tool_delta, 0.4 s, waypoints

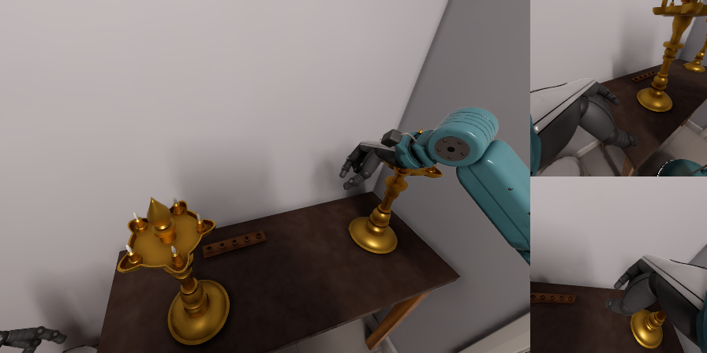R 188 321 404, -47 88 2, 6 1 100, 14, tips 15 27 124, 15 68 126, 6 44 74. L -392 502 101, 67 74 3, 4 0 -100, 48, tips 15 -4 125, 15 -90 126, 6 -44 74. Base. Head -18 38. Camera 651, 0 62 79, 100 0 0

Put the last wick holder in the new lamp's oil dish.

R530494578513497474501t500499500i500500500m500500500 L500500500500500500501t500500500i500500500m500500500 B500500500
